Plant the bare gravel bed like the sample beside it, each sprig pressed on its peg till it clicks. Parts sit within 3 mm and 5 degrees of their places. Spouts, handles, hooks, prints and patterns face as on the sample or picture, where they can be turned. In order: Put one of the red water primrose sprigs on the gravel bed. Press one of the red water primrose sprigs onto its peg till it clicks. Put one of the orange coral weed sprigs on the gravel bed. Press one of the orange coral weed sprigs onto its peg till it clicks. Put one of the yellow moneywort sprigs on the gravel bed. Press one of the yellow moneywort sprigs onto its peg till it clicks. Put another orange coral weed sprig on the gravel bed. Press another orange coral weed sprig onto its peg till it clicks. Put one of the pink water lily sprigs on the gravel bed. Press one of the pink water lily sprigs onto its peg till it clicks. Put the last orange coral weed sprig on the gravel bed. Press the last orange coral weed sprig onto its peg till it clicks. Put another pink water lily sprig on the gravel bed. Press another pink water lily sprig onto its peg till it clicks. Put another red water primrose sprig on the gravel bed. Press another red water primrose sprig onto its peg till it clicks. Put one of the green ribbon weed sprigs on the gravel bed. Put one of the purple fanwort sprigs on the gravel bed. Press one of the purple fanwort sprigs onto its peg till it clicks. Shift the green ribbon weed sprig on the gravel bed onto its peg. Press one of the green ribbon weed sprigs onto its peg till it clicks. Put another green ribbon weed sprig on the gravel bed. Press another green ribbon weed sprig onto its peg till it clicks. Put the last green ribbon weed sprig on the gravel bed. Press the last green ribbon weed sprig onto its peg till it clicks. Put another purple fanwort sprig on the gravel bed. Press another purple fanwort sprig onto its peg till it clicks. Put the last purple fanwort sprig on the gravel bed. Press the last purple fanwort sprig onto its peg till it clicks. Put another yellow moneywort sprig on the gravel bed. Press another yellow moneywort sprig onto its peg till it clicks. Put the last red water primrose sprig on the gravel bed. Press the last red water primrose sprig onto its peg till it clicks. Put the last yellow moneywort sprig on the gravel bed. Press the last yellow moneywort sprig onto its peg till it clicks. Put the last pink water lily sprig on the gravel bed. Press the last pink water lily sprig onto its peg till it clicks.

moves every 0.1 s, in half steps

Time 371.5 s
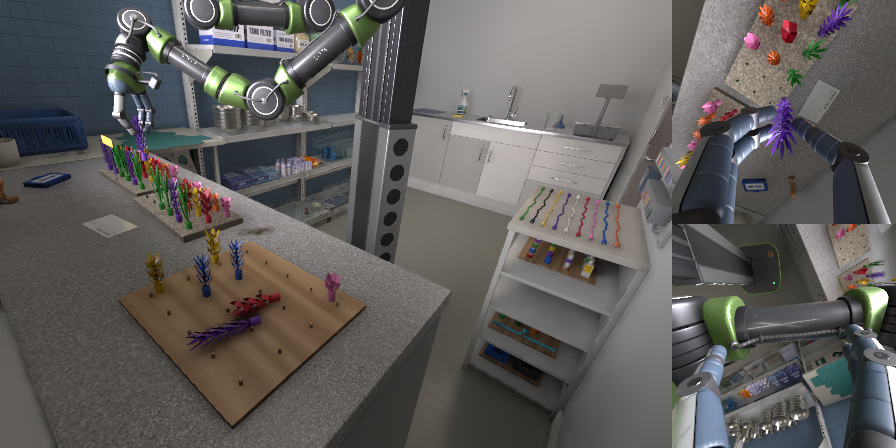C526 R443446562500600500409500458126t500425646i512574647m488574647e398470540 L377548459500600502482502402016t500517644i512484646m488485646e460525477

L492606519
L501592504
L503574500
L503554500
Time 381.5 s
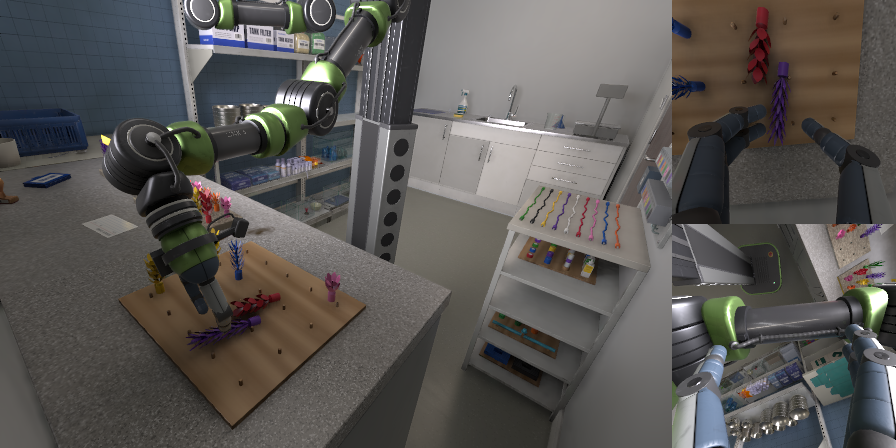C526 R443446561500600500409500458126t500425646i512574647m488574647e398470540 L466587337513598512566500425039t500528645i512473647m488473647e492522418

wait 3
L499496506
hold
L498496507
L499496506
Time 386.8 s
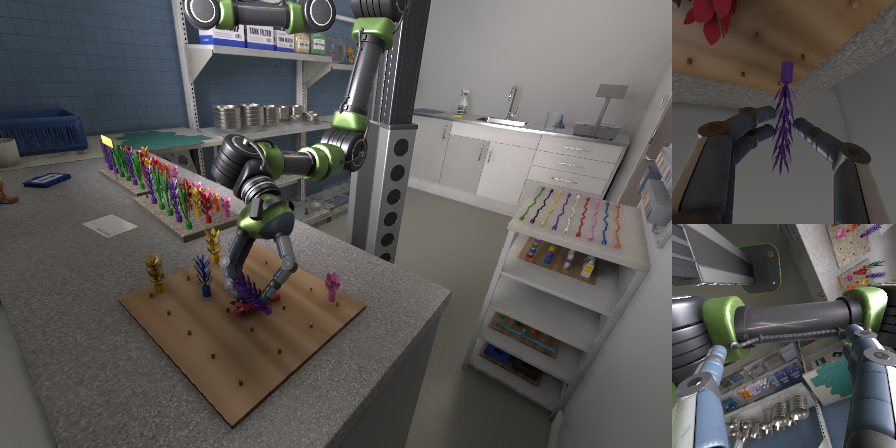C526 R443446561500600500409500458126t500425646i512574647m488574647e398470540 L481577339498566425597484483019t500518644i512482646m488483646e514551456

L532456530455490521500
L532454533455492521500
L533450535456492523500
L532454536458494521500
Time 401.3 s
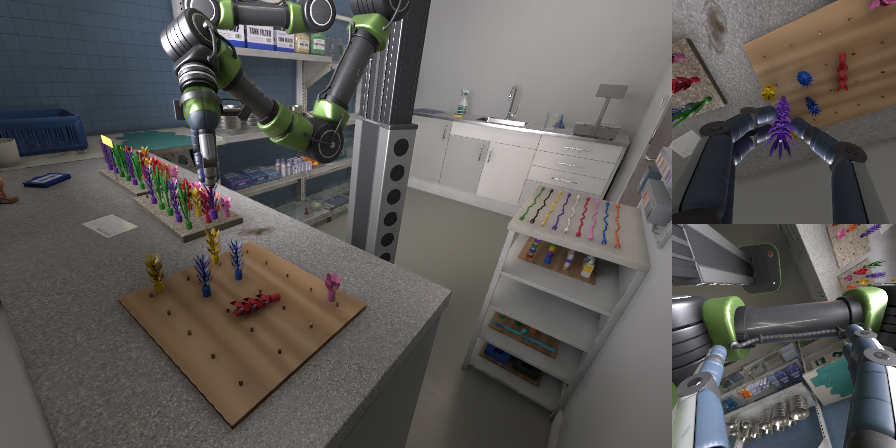C526 R443446561500600500409500458126t500425646i512574647m488574647e398470540 L447551389499600497541497409016t500516645i512483646m488483646e496545451

L395478609494532505500
L395480609494532505500
L395478609497530505500
L394478607498530504500
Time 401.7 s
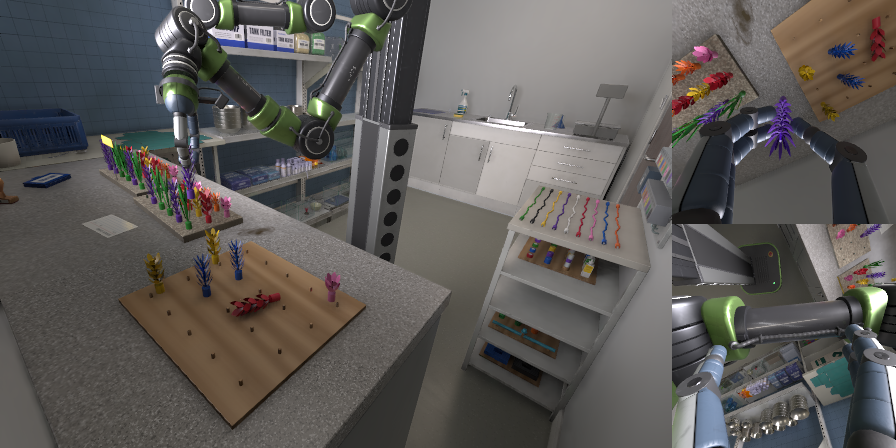C526 R443446561500600500409500458126t500425646i512574647m488574647e398470540 L430548406496600494525495403016t500516645i512483646m488483646e491545458

L395478606500530503500
L395478606500528503500
L397480608501528502500
L395478609501526502500
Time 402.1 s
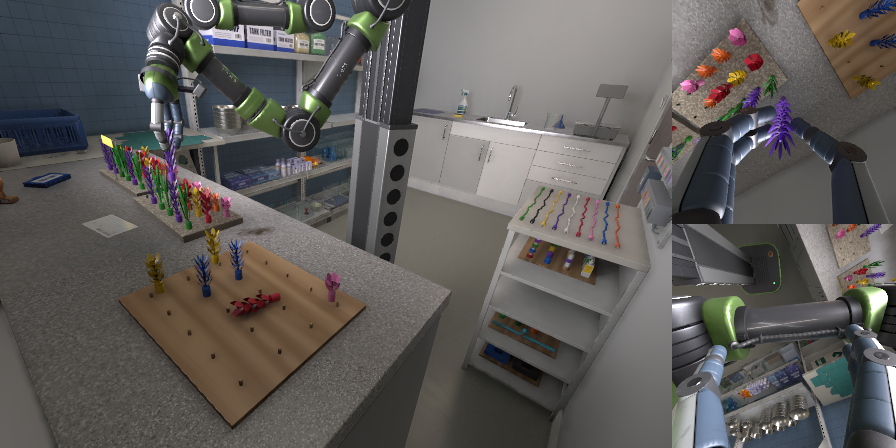C526 R443446561500600500409500458126t500425646i512574647m488574647e398470540 L413545423495600494510495401016t500516645i512483646m488483646e482542464

L394478607503524500500
L395478606503522497500
L395478606505520496500
L395478606506518495500
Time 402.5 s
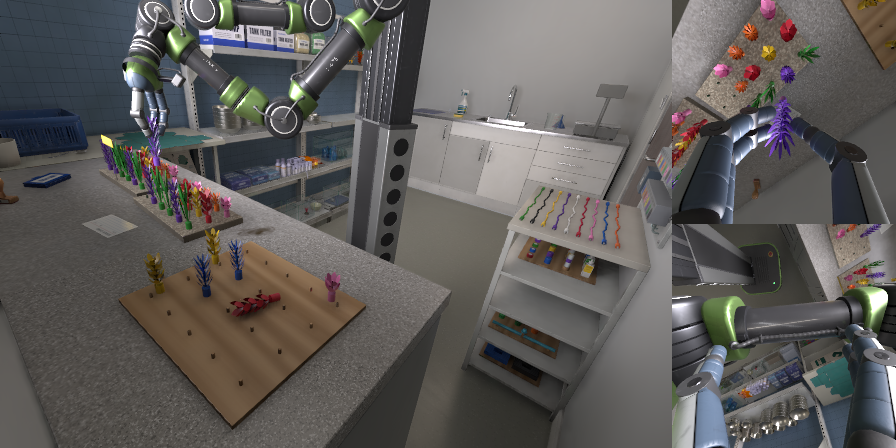C526 R443446561500600500409500458126t500425646i512574647m488574647e398470540 L396542439496600497498496400016t500516645i512483646m488483646e472535470

L395480606509516495500
L395484606509514495500
L395492606506512495500
L399510603505510496500
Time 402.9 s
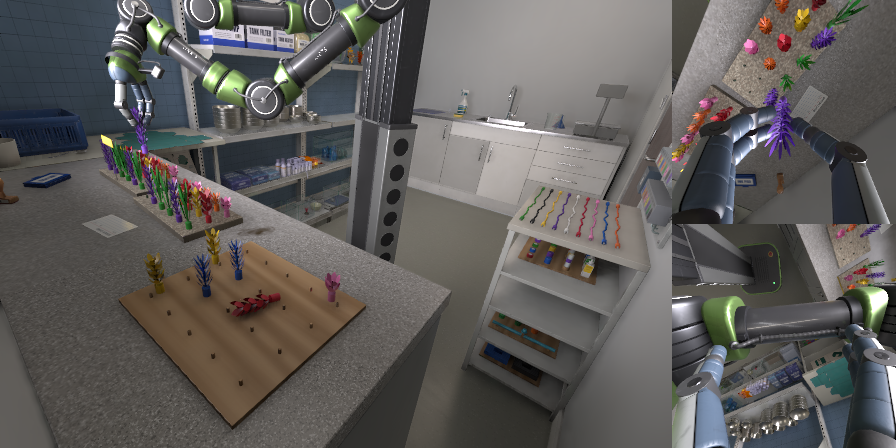C526 R443446561500600500409500458126t500425646i512574647m488574647e398470540 L379540456500600501490501401016t500516645i512483646m488483646e460525476

L405532598503510497500
L424564580501510502500
L444594558i500505499m500506499
L470608532
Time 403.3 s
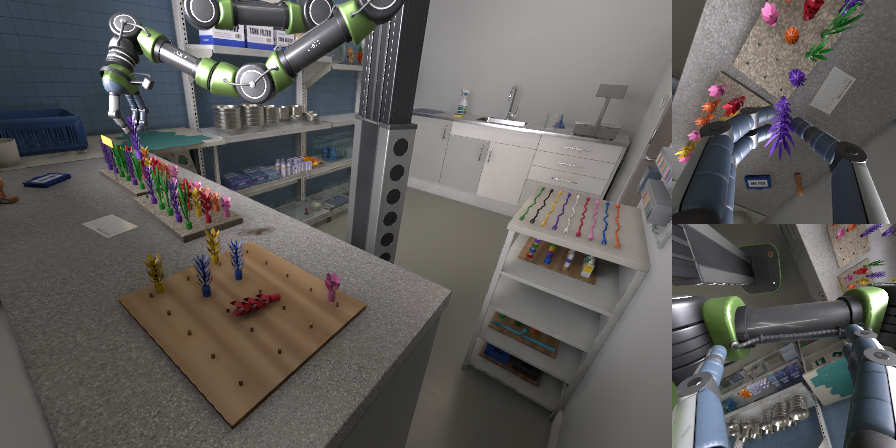C526 R443446562500600500409500458126t500425646i512574647m488574647e398470540 L366550469501600501485501401016t500516645i512484646m488483646e453516482

L489608514
L500594503
L504578499
L504556499
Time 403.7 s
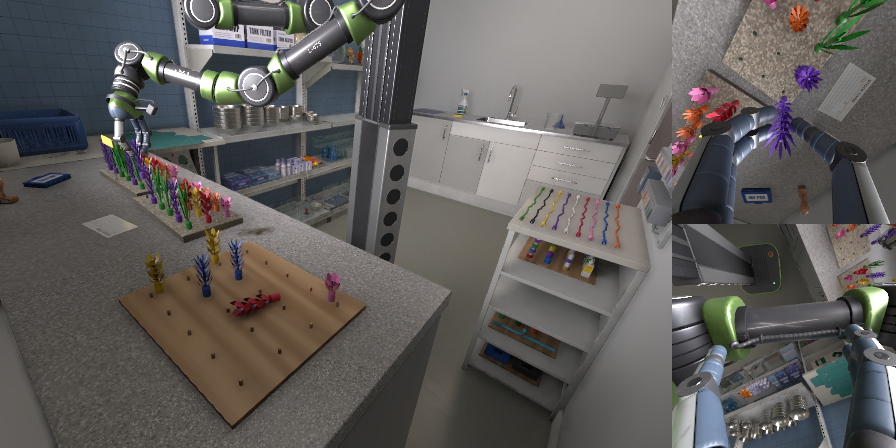C526 R443446561500600500409500458126t500425646i512574647m488574647e398470540 L365565470500600501485501401016t500516645i512484646m488483646e454518483

L504538499
L503524500
L504514499
hold
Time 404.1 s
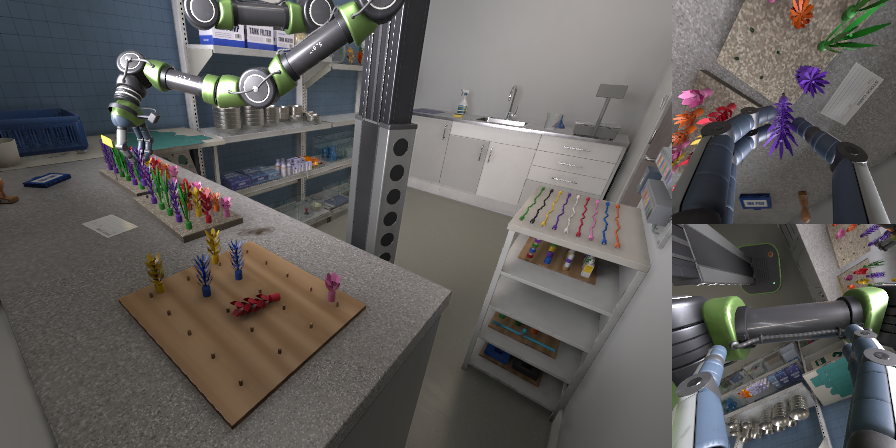C526 R443446561500600500409500458126t500425646i512574647m488574647e398470540 L365569470500600501485501401018t500518645i512483646m488483647e455519483

hold
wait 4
L504498499
L506498498
hold
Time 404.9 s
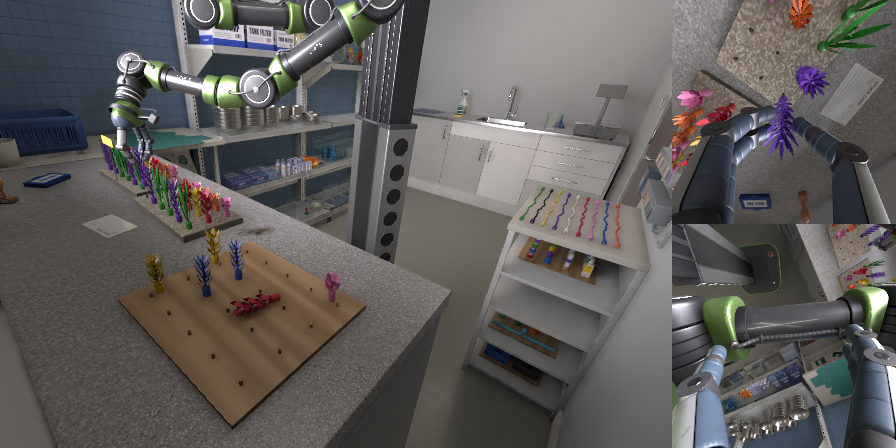C526 R443446561500600500409500458126t500425646i512574647m488574647e398470540 L366570470500600501485501401018t500518646i512483646m488482647e455519483

hold
hold
hold
L503522500501500502500
L501542502502500506500
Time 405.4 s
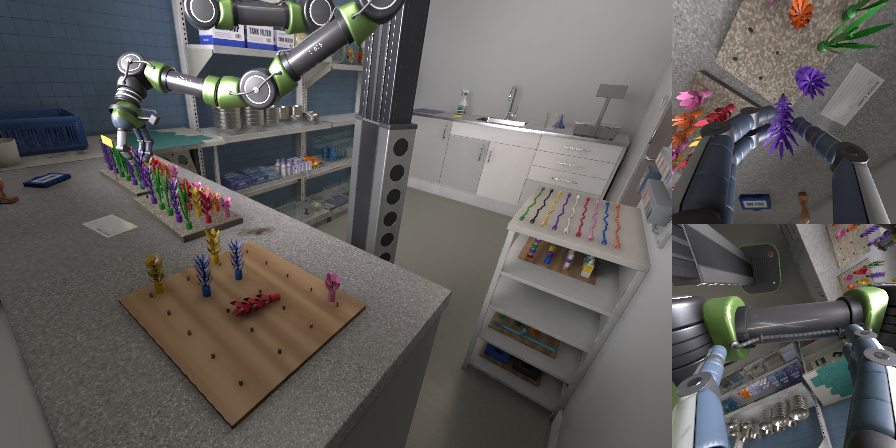C526 R443446561500600500409500458126t500425646i512574647m488574647e398470540 L366571470499600502485502401018t500518646i512483646m488482647e455519483

L503552500
L503542500
L503530500
L503520500
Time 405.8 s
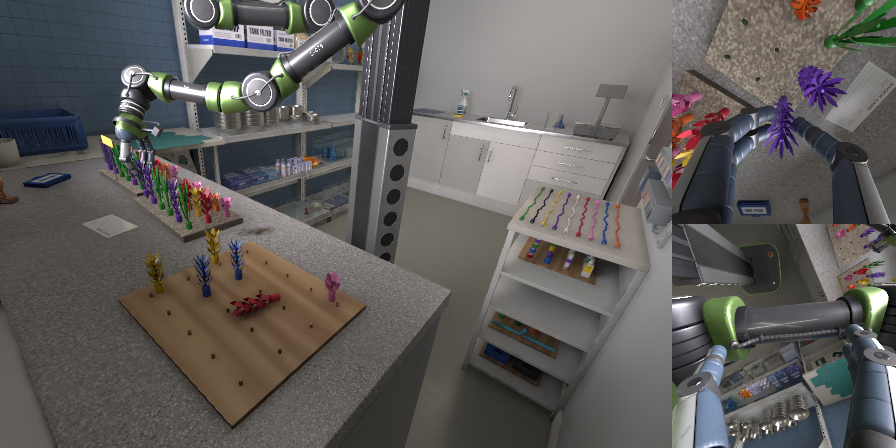C526 R443446561500600500409500458126t500425646i512574647m488574647e398470540 L365578470498600502485502401018t500518646i512483646m488482647e457521483

L503512500
hold
L504500499
hold
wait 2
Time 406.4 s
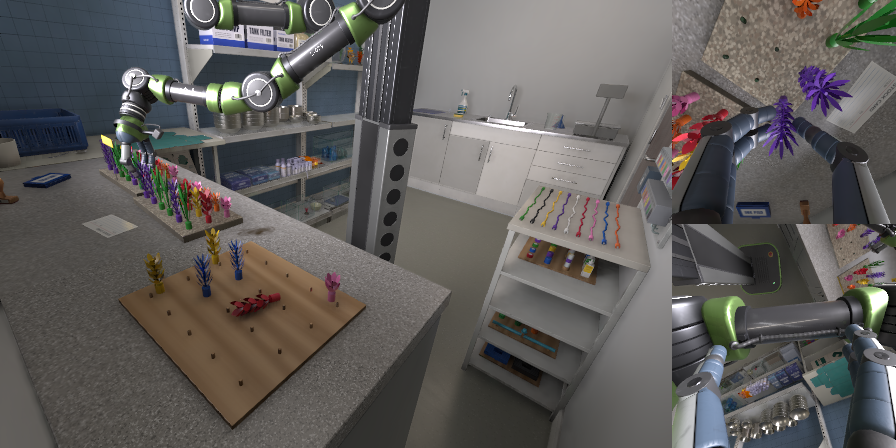C526 R443446561500600500409500458126t500425646i512574647m488574647e398470540 L366579470497600502485502401019t500518646i512483647m488482647e457521483

L504500499t500496499i500502499m500503499
Lt500499500i500501500m500501500
Lt500502500i500499500m500499500
L504498499t500503500i500497500m500497500
L504478499t500504500i500496500m500496500
L503454497t500505500i500494500m500495500
L502434499i500496500
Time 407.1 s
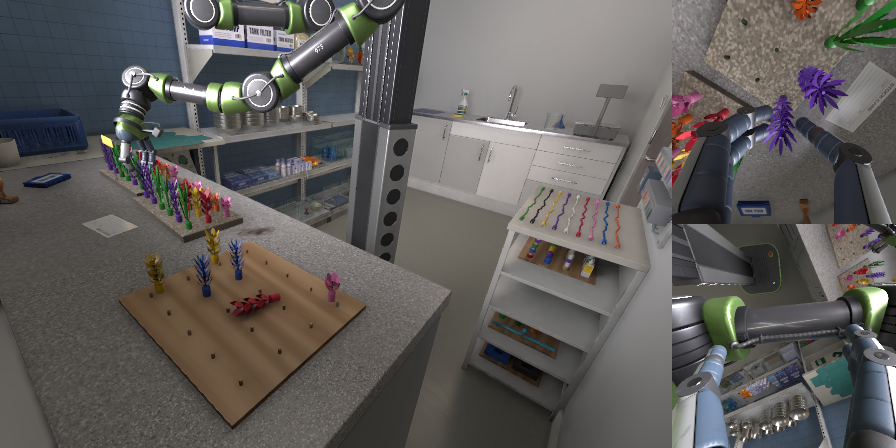C526 R443446561500600500409500458126t500425646i512574647m488574647e398470540 L366577470497600502485502401027t500523646i512479647m488478647e457521483

L502426499499500498500
L504440499
L503458500t500495500i500505500m500505500
L503478500499500498500t500494500m500506500
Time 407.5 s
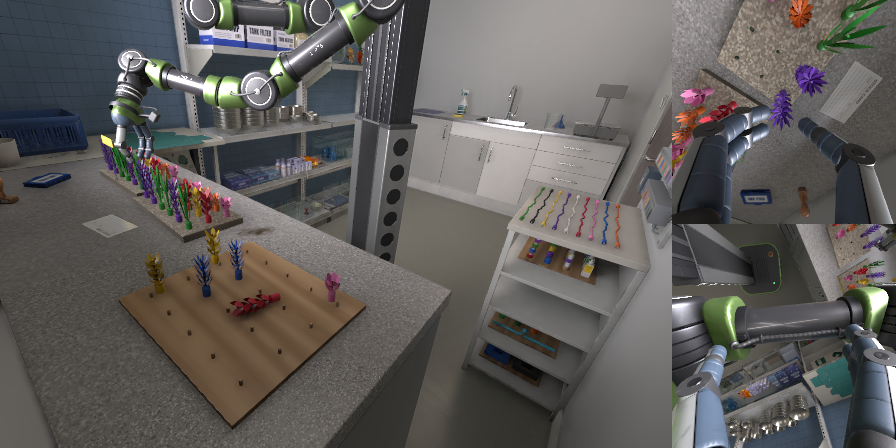C526 R443446561500600500409500458126t500425646i512574647m488574647e398470540 L366568470498600502485501401030t500524646i512477647m488477647e456520483

L503488500499500498500t500494500i500505500m500506500
L503494500497500497500t500494500i500505500m500506500
L503494500497500497500t500494500i500505500m500506500
Lt500494500i500505500m500506500
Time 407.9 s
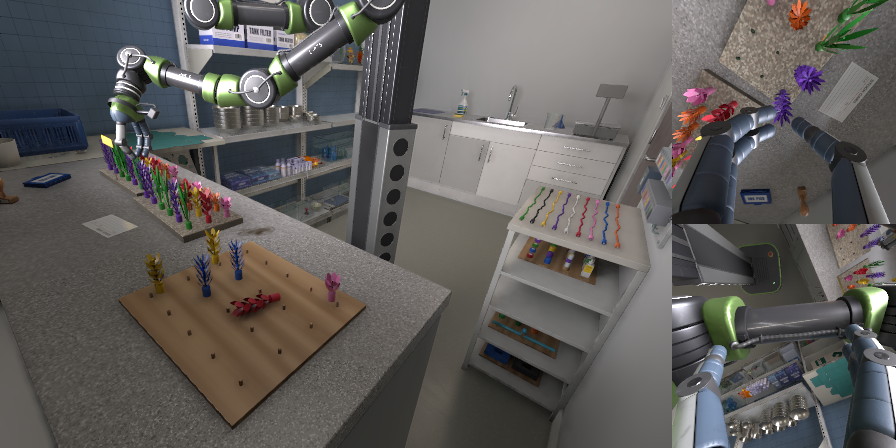C526 R443446561500600500409500458126t500425646i512574647m488574647e398470540 L365566470499600501485501401015t500516646i512484647m488484647e455519483

L504498499t500494500i500505500m500506500
L504500499t500494500i500505500m500506500
L504502499t500494500i500505500m500506500
L504506499t500494500i500505500m500506500
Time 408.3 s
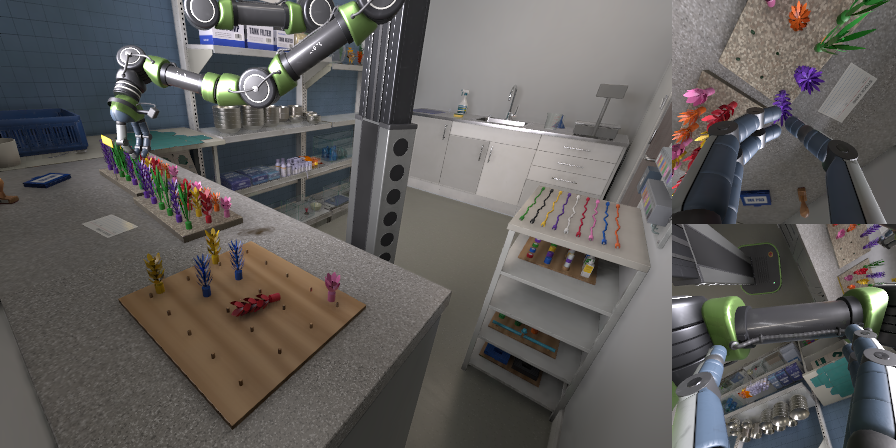C526 R443446561500600500409500458126t500425646i512574647m488574647e398470540 L366566470500600500485500401002t500509646i512489647m488491647e455518483

L504508499i500506500m500505500
L503508500t500499499i500503499m500502499
L503508500t500496498i500503499m500504498
L503514500t500494497i500504498m500505497
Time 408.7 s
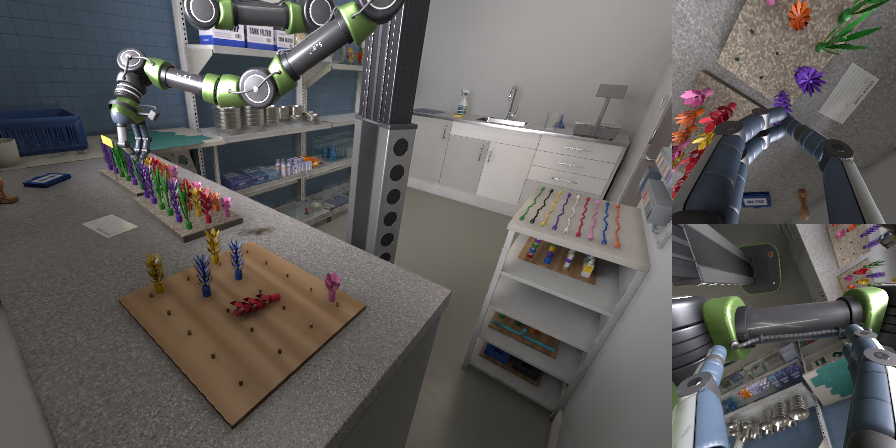C526 R443446561500600500409500458126t500425646i512574647m488574647e398470540 L366568470500600500485500401000t500506645i512494646m488495647e455519483

L503518500t500489495i500508497m500509496
L504524502t500493497i500505498m500507498
L505530503t500491496i500507497m500508497
Lm500508497
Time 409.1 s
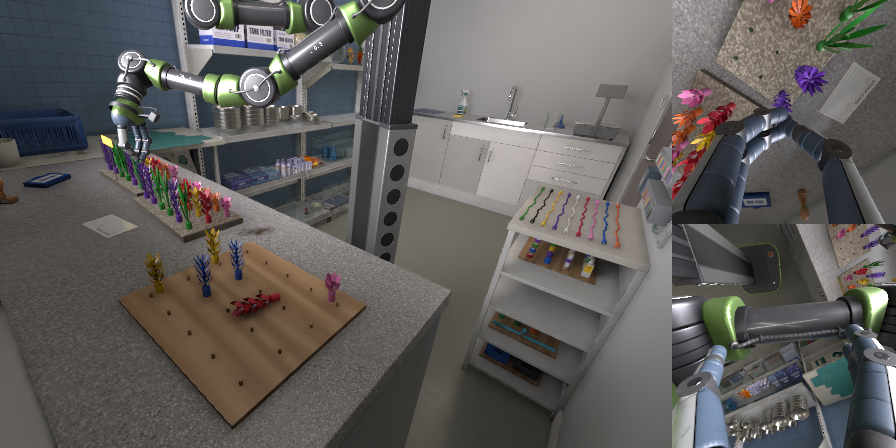C526 R443446562500600500409500458126t500425646i512574647m488574647e398470540 L365569470499600500485500401000t500503644i512496646m488497646e455518483

hold
hold
hold
hold
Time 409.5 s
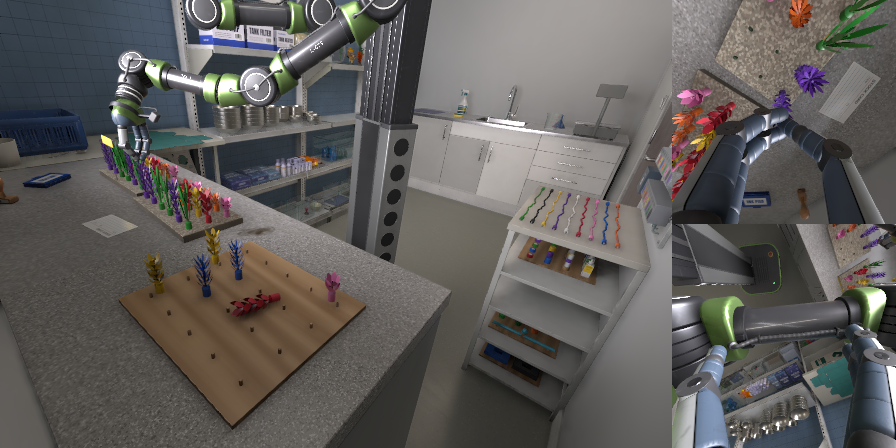C526 R443446561500600500409500458126t500425646i512574647m488574647e398470540 L365569470499600500485500401000t500503644i512496645m488497646e454518483

hold
L507512502t500492496i500505498m500507497
L506494501t500499498i500499499m500500499
L506472498t500513501i500488501m500488501
L512452490t500518501i500480501m500481501
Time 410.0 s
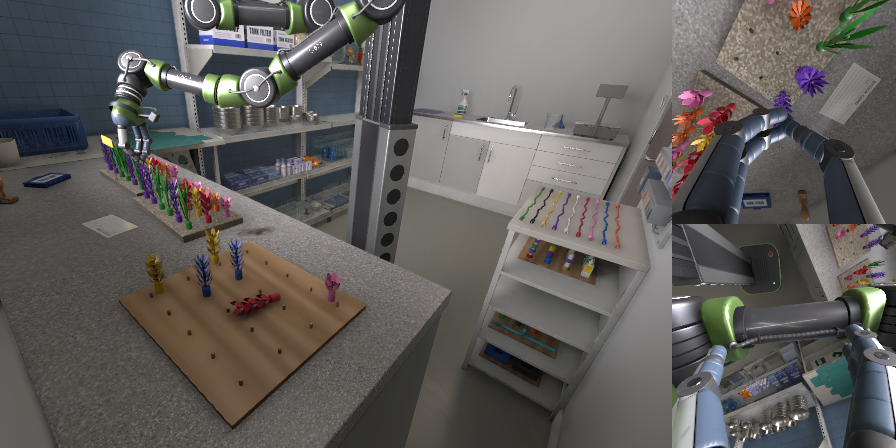C526 R442447561500600500409500458126t500425646i512574647m488574647e398470540 L365568470500600500485500401000t500505643i512494645m488495645e455519483

L528442464500500500500t500520502i500482502m500481501
L546448436i500488501m500487501
L561470407
L569490389t500503500m500497500
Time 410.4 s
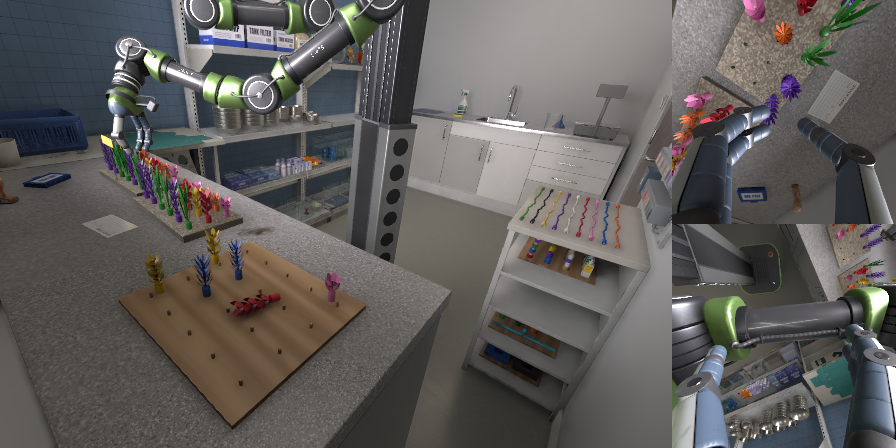C526 R443446562500600500409500458126t500425646i512574647m488574647e398469540 L371560462500600500485500401031t500524645i512476647m488477647e458523480

L573506378
L574512375
L577514376
L577514376
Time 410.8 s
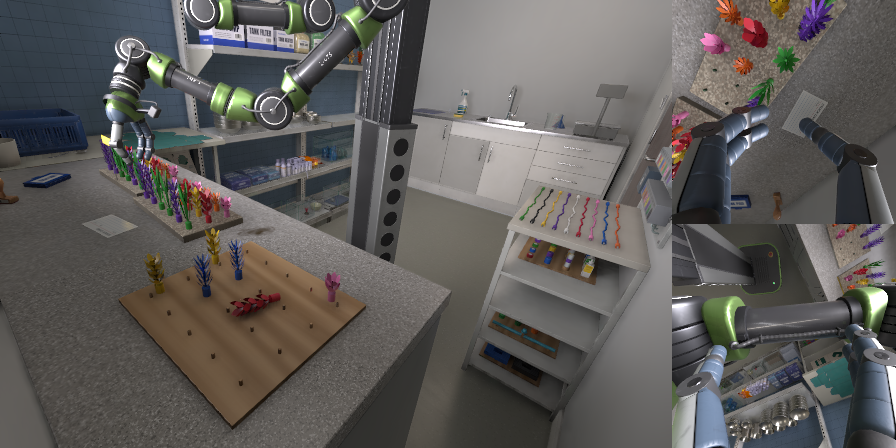C526 R443446561500600500409500458126t500425646i512574647m488574647e398470540 L381562443500600501485501401033t500526645i512475647m488475647e467531471

L578514377
L578514377500502500500
L578514377
L577514376
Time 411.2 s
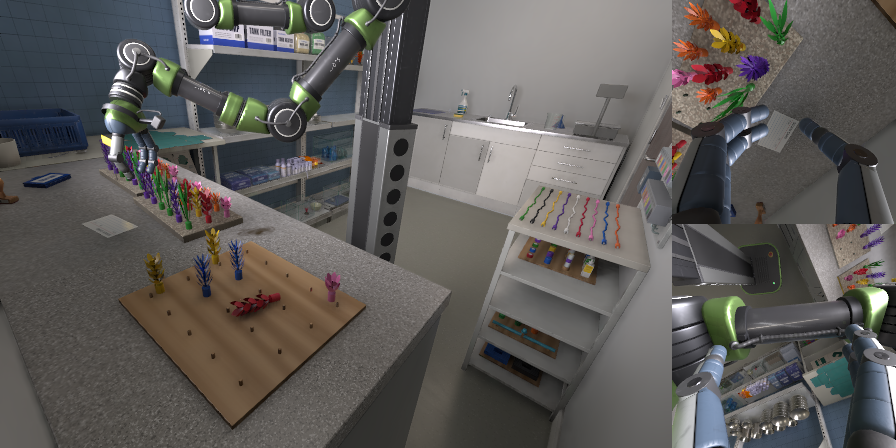C526 R443446561500600500409500458126t500425646i512574647m488574647e398470540 L393564423500600501484501401033t500526645i512475647m488475647e475537463

L575516377
L575516377
L576516378
L575514377
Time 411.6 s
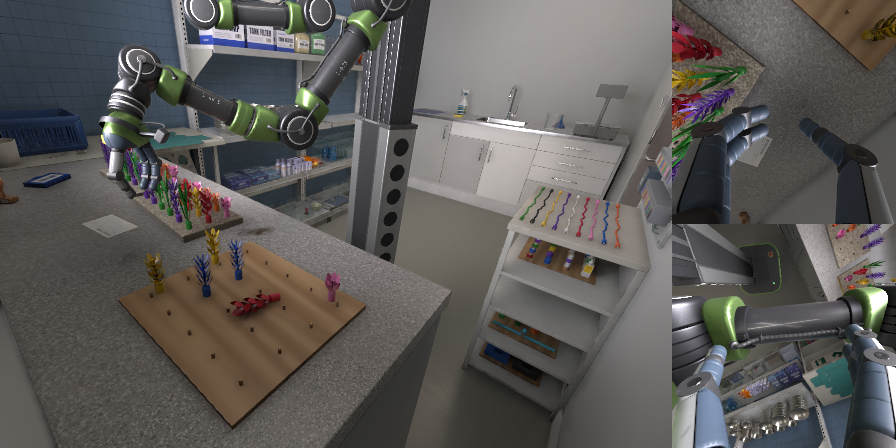C526 R443446561500600500409500458126t500425646i512574647m488574647e398470540 L405567404500600501484501401033t500526645i512475647m488475647e482539456

L578514377
L576514378
L575512380
L571512385
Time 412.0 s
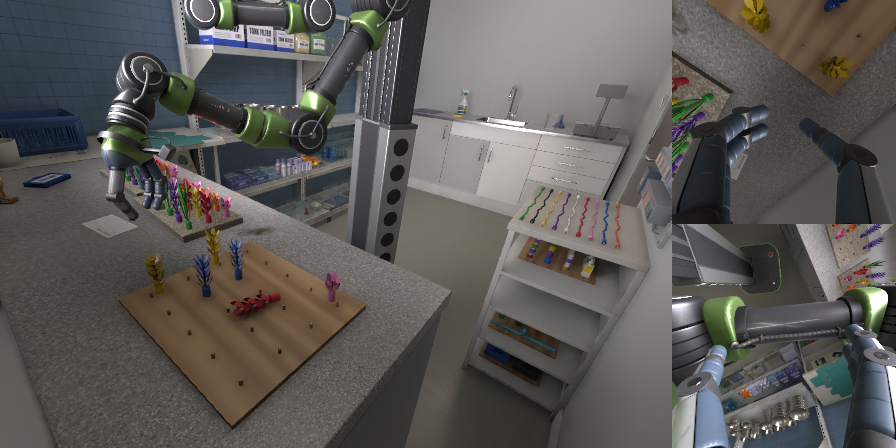C526 R443446561500600500409500458126t500425646i512574647m488574647e398470540 L416569384500600501484501401033t500526645i512475647m488475647e487540449

L565512396
L558514409
L542520435
L528528459
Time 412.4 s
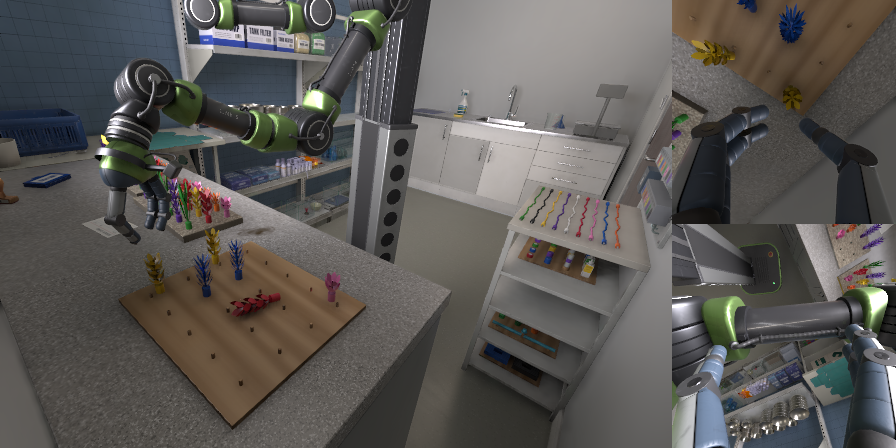C526 R443446561500600500409500458126t500425646i512574647m488574647e398470540 L426572369500600501484501401033t500526645i512475647m488475647e490539443

L513530481
L506526495
L503518500
hold
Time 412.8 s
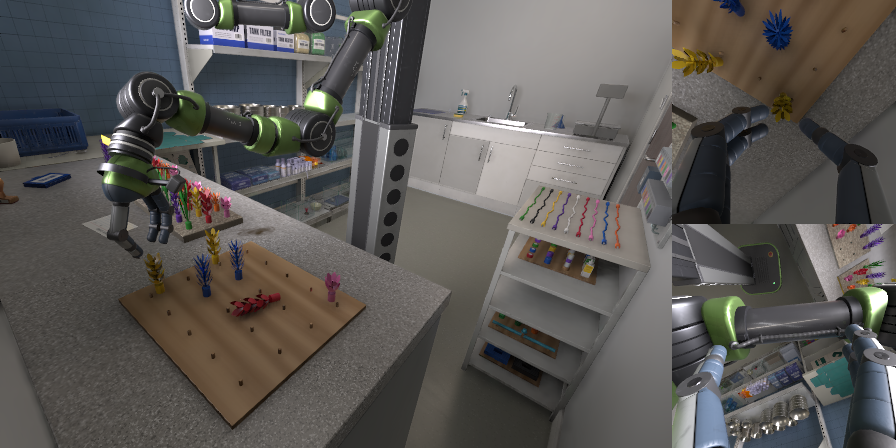C526 R443446561500600500409500458126t500425646i512574647m488574647e398470540 L427576366500600501484501401033t500526645i512475647m488475647e491539442

hold
hold
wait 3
L501498504
L499498506
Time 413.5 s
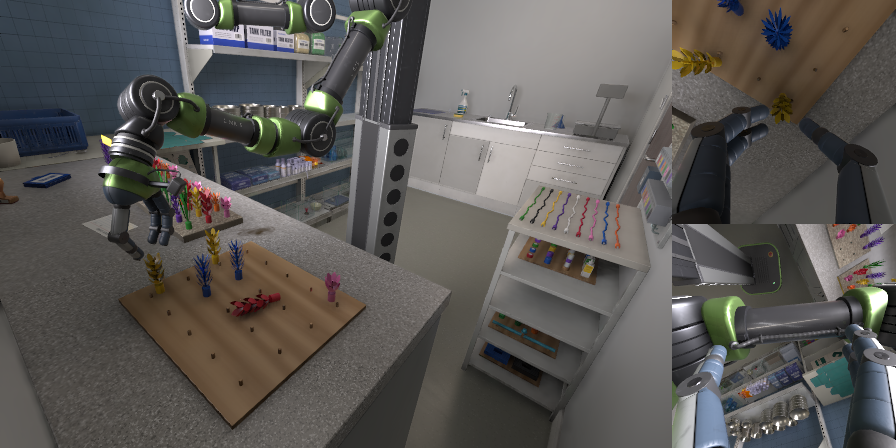C526 R443446561500600500409500458126t500425646i512574647m488574647e398470540 L427577366500600501484501401033t500526645i512475647m488475647e491539442

hold
hold
hold
hold
L501512502
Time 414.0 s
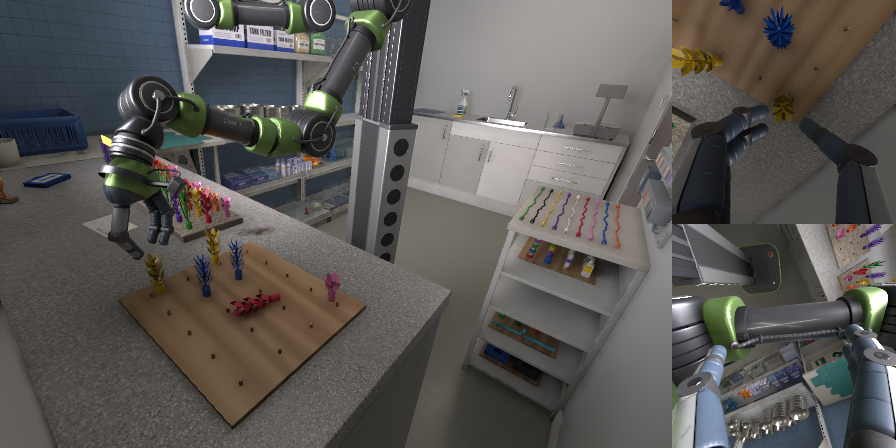C526 R443446561500600500409500458126t500425646i512574647m488574647e398470540 L427577367500600501484501401033t500526645i512475647m488475647e491539442

L501524502
L501538502
L501542502t500496500i500505500m500504500
L501536502t500495500m500505500
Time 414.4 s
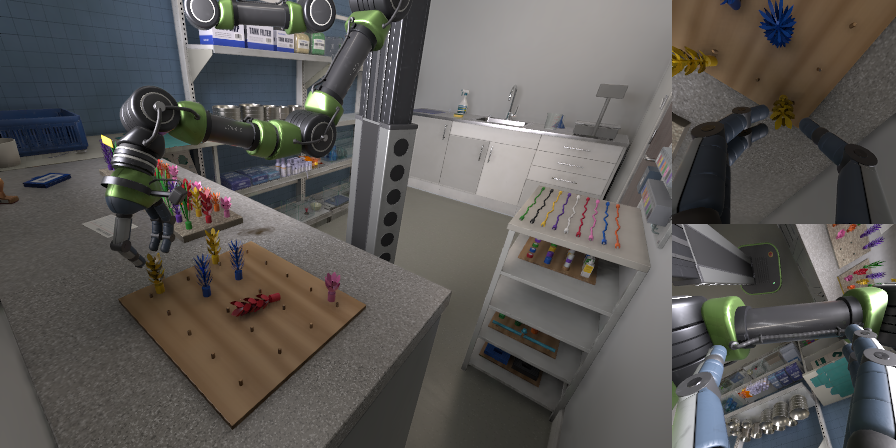C526 R443446561500600500409500458126t500425646i512574647m488574647e398470540 L427582367500600501484501401032t500525645i512476647m488476647e492540443

L501526502i500505500
L501516502t500495500i500505500m500505500
Lt500495500i500505500m500505500
Lt500499500i500501500m500501500
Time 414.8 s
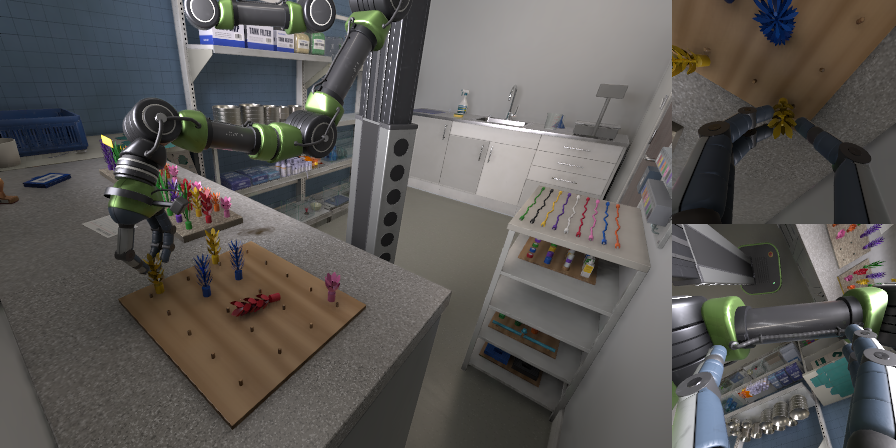C526 R443446561500600500409500458126t500425646i512574647m488574647e398470540 L427585366500600501484501401021t500520645i512481647m488482647e492540443

Lt500497498i500504498m500502499
Lt500496498i500505498
Lm500502499
Lt500495499i500505499m500503499
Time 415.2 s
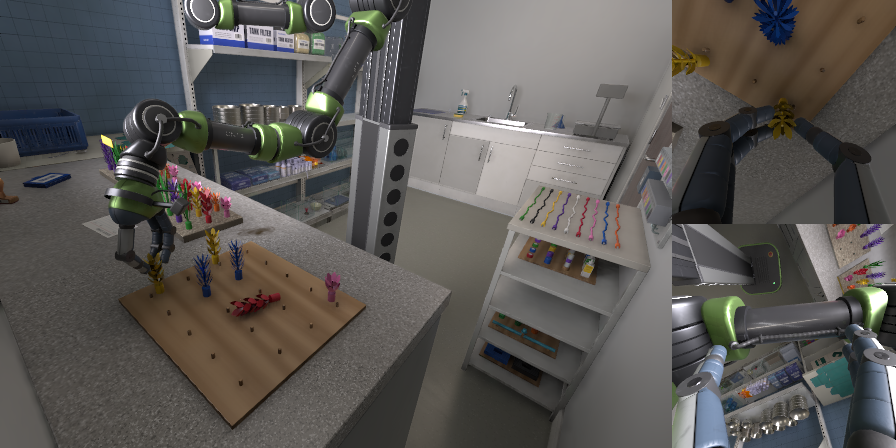C526 R443446561500600500409500458126t500425646i512574647m488574647e398470540 L427586366500600501484501401020t500519644i512482646m488483646e492540443

hold
L503496503t500496499
L503486503i500506498
L503470503
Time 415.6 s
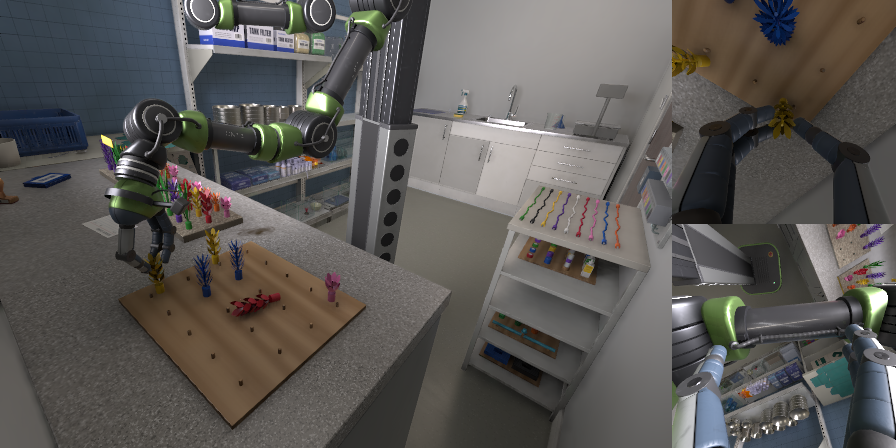C526 R443446561500600500409500458126t500425646i512574647m488574647e398470540 L427585367500600501484501401018t500518644i512482647m488483646e492540443

L500446503
L498424507
L492408525
L481398546
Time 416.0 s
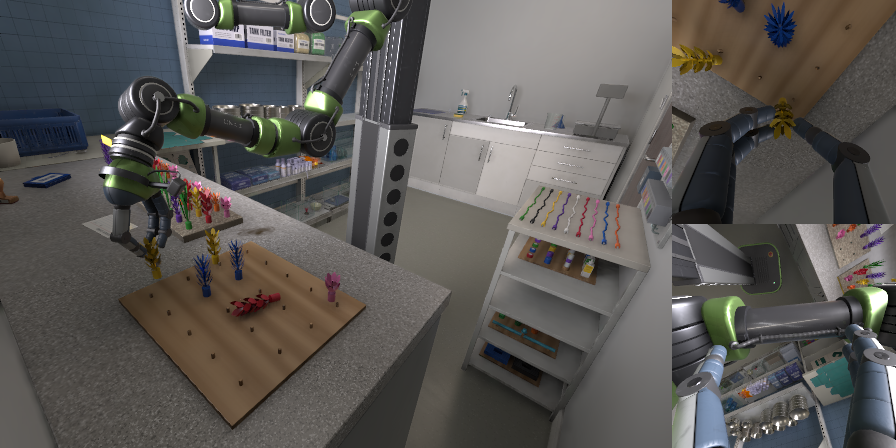C526 R443446561500600500409500458126t500425646i512574647m488574647e398470540 L426576367500600500484500401018t500518644i512483646m488484646e491539443

L468402575t500495499m500502500
L458410597
L450428616i500506499
L445442625i500506498m500503499
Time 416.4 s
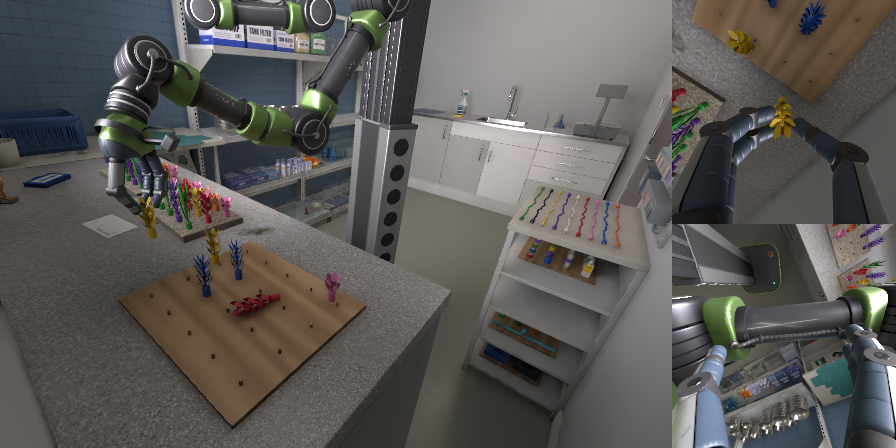C526 R443446561500600500409500458126t500425646i512574647m488574647e398470540 L420561380500600500484500401017t500517645i512483646m488484646e487539447

L443456632
L441464636503498500500
L441470636
L441472636
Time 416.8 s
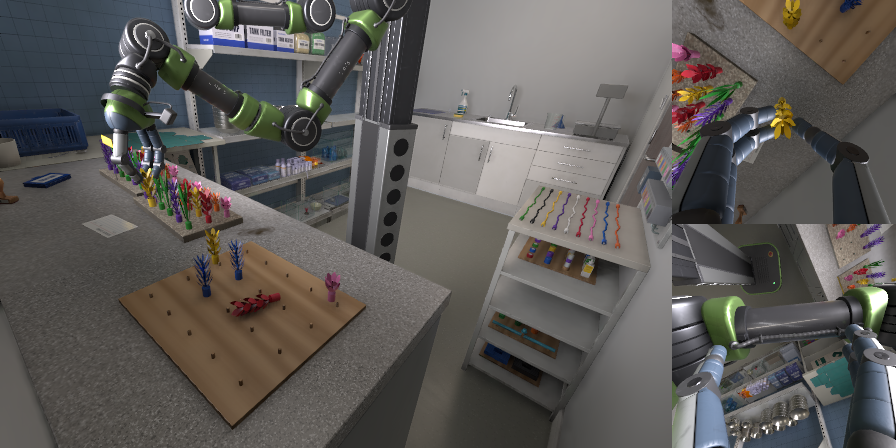C526 R443446561500600500409500458126t500425646i512574647m488574647e398470540 L411555401500600501485501401016t500517645i512483646m488485646e482539454

L441472636
L441472636503498500500
L441470636
L441472636504498502500
